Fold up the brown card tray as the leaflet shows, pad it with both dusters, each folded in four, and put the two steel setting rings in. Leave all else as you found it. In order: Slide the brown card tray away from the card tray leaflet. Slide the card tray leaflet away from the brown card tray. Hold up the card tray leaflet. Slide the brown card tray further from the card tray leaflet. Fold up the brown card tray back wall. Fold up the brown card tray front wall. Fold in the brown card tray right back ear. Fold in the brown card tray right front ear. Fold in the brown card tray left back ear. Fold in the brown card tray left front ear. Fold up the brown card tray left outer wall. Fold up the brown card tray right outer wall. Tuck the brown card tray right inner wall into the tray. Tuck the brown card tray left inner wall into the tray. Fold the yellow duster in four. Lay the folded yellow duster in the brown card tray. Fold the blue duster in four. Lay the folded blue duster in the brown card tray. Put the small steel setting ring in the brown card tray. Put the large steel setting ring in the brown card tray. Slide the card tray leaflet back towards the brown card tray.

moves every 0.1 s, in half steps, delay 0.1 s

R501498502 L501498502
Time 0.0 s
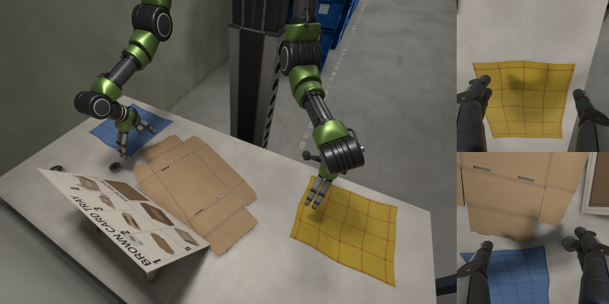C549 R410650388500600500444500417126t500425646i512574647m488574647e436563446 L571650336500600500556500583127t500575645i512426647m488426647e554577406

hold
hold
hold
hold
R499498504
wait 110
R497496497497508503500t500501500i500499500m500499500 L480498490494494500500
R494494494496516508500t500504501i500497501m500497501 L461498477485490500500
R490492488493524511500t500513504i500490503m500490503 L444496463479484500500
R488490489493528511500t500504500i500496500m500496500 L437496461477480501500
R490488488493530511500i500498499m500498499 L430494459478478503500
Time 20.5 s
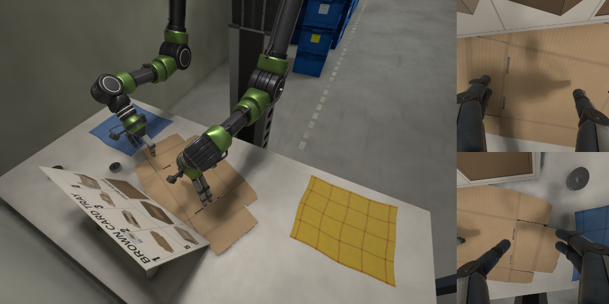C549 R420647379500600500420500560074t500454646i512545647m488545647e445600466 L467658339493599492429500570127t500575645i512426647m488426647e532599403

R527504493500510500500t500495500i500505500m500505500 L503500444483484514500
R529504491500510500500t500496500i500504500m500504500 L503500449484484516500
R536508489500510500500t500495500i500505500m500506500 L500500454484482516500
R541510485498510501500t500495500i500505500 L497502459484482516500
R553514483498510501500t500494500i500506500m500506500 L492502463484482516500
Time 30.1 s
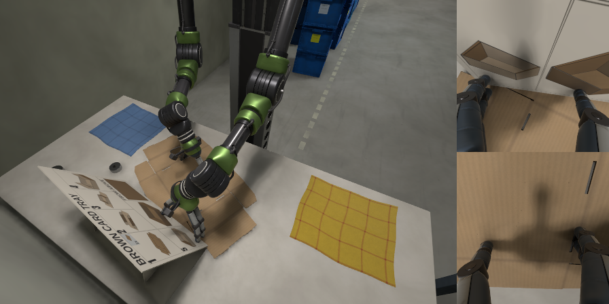C549 R463671374499600500429499570126t500425646i512574647m488574646e458603472 L459664312479593470416498554127t500576645i512425646m488426647e528594393

Rm500500501 L515500520
R501508508 L517500526
L514498525t500501500
R501508510t500504502 L513498521
R502508512 L512500519
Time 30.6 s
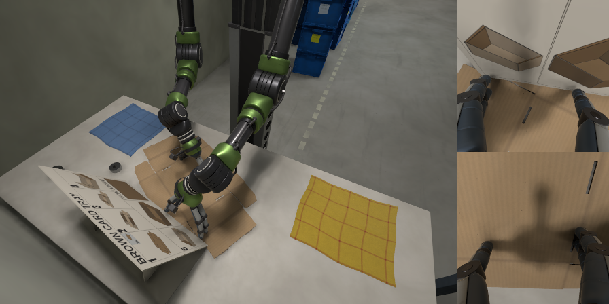C549 R463671374499600500429499570126t500426645i512574647m488575647e458603472 L462664316479593469415498553127t500575646i512426647m488426647e531597398

R504508513 L512500517
R507508515m500499500 L512500517
R507508517 L511498515
R510508520t500503502 L509498516
R511508522 L509498514
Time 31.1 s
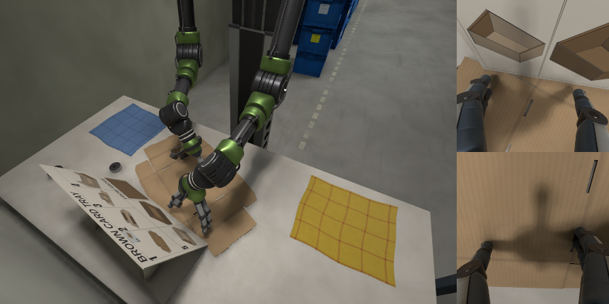C549 R464671376499600500429499570126t500426646i512574646m488574646e458604474 L464664319479593469415498553127t500575646i512426647m488426647e534599402

R514508523i500499500 L509500514
R514508523 L508500512
R514508525 L507498508
R514508525 L504498507
R511508522t500503501
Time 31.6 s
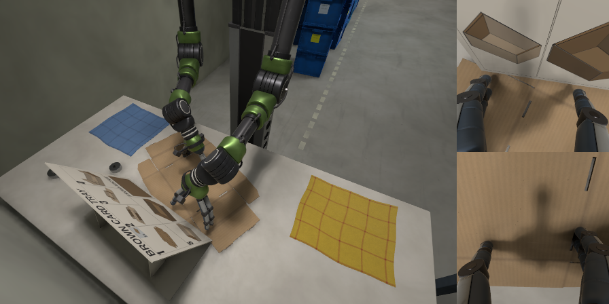C549 R466671379499600500429500570126t500425646i512574646m488574646e459604478 L466664322479593469415498553127t500575646i512426647m488426647e535600404

hold
L501498504
hold
R500508506
hold
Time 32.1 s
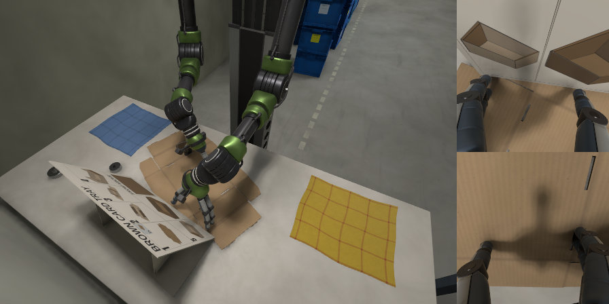C549 R467671381499600500429499570126t500425646i512574646m488574646e459604479 L466664322479593469415498553127t500575646i512426647m488426647e535600405

hold
Ri500500501
hold
Ri500499501
Rm500499501
Rt500503501
hold
Ri500499500
hold
Rt500503501m500499500
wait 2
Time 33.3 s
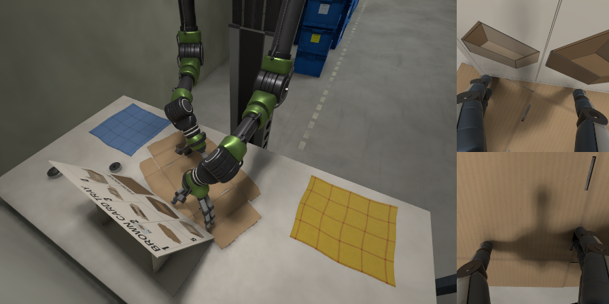C549 R467671381499600500429499570126t500425645i512574647m488574647e459604479 L466664322479593469415498553127t500575646i512426647m488426647e535600405

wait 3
Ri500498500
hold
hold
Ri500499501
hold
R502508508 L501500504
R506508513 L504500507
R510508518 L508500512
R514508523 L512498517
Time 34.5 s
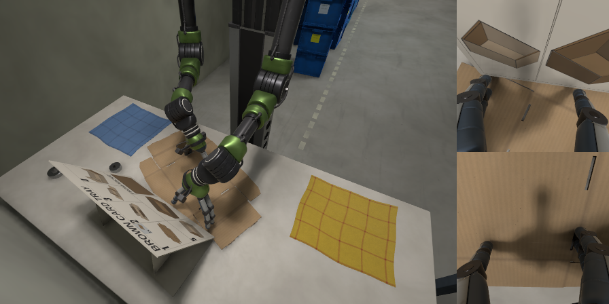C549 R467671381499600500429499570126t500425645i512574647m488574647e459605480 L467664323479593469415498553127t500575646i512426647m488426647e536600406

R515508527m500498500 L512498519
R515508529 L515498520
R515508529 L515498522
R517508528t500503502 L515498522
R518508530m500500501 L515500522
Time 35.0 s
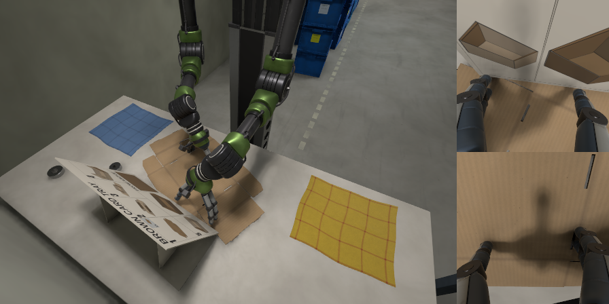C549 R470671385499600500429499570126t500425645i512574647m488573646e460605484 L470664327479593469415498553127t500575646i512426647m488426647e538602410

R518508530 L515500522
R518508530 L513498521
R515508529 L513498521
R514508525 L512498517
R511508522 L512500517
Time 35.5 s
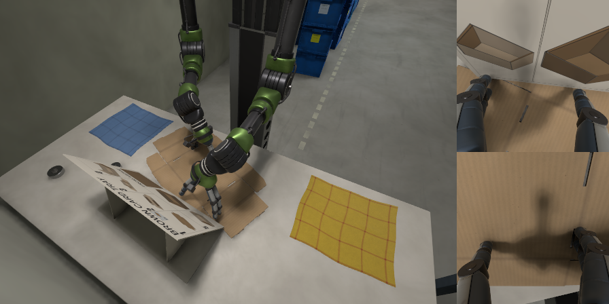C549 R474671390499600500429499570126t500424646i512574647m488574647e460606489 L472664331479593469415498553127t500575646i512426647m488426647e541604415

R508508518t500504501 L508500512
hold
R503508510
hold
hold
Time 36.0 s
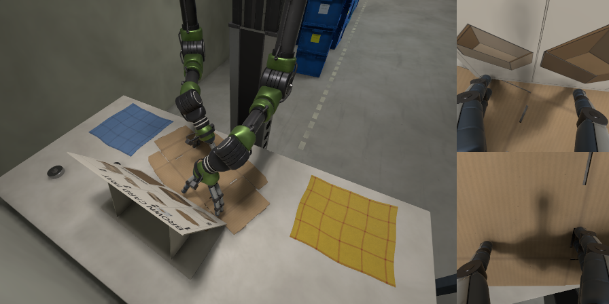C549 R475671392499600500429499570126t500425645i512574647m488574647e460606490 L474664333479593469415498553127t500575646i512426647m488426647e542604416

Rm500499500
hold
R502500506
R501490504m500499500
R501484502i500499500
R499482498t500505501i500497500m500497500
R502484493500498500500t500503501i500498501m500497501
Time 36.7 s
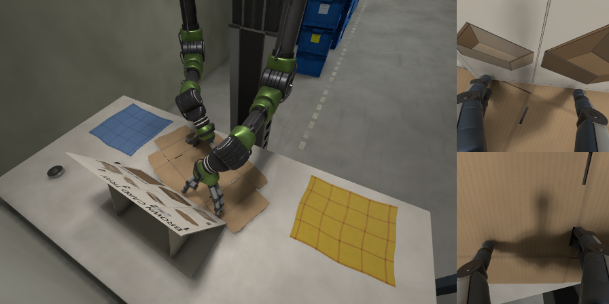C549 R475669392498600501429498570126t500429647i512572647m488572647e460606490 L474664333479593469415498553127t500575646i512426647m488426647e542604416

R507490487500494500500t500512503i500490503m500490503
R512496479500492500500t500499499i500499500m500499500
R516498470500492500500t500502498i500496499m500496499
R521498462500492500500t500504497i500494498m500493498
R526498456499492498500t500501500i500500499m500499500
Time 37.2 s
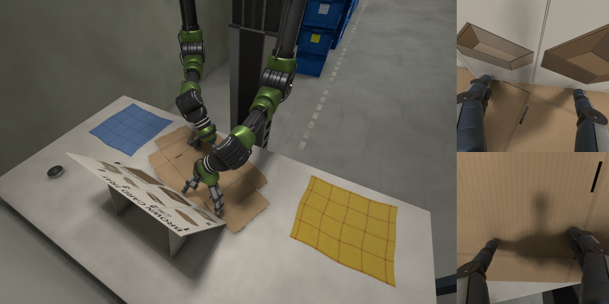C549 R477668387498600501425498566112t500435646i512564648m488564647e461605484 L474664333479593469415498553127t500575646i512426647m488426647e542604416

R530498455499492498500t500499499i500501499m500501499
R531498452500492500500t500507499i500494499m500494499
R531498452500492500500t500510499i500489499m500490499
R531498452498492501500t500511500i500489500m500489500
R530498457497492499500t500511500i500488500m500489500
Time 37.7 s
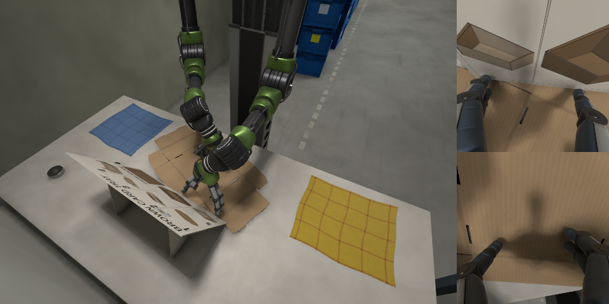C549 R484668376499600501421498562094t500444645i512555646m488555646e462603472 L474664333479593469415498553127t500575646i512426647m488426647e542604416

R528496462497492499500t500508501i500494501m500494501
R524498469499492498500t500501500i500499500m500499500
R520498477500492500500t500505500i500495500m500495500
R514502485500494500500t500504500i500496500m500496500
R510506493i500495500m500495500
